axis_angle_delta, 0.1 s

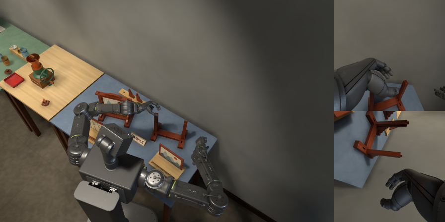R 480 -390 1031, 56 -52 -65, 68 73 0, 31, tips 12 17 104, 20 61 105, 5 61 105, -8 34 56, -18 32 50. L 495 -64 1191, 5 -77 -64, -100 -4 -4, 30, tips 13 -18 105, 20 -60 106, 5 -61 105, -9 -34 55, -18 -32 50. Base. Camera -416 -392 2523, 57 17 -81, 33 -94 4

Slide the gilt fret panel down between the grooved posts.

right position: 0.0 0.0 0.0; gripper: 3.1; thumb: 0.0 0.0 0.0; index: 0.0 -0.1 0.0; middle: 0.0 0.0 0.0; ring: 0.0 0.0 0.0; little: 0.0 0.0 0.0
left position: -2.5 4.5 2.1; rotation: 0.92 -0.04 -0.39 3.9; thumb: 0.0 0.0 0.0; index: 0.0 0.0 0.0; middle: 0.0 -0.1 0.0; ring: 0.0 0.0 0.0; little: 0.1 0.0 0.0
base: 0.0 0.0 0.0
